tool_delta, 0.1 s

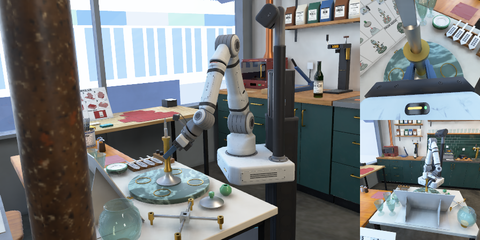R -75 415 1315, -71 69 16, 21 0 98, 26. Base. Camera 557, -1 20 98, 100 5 0

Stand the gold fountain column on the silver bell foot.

R501500499500500500537 B500500500
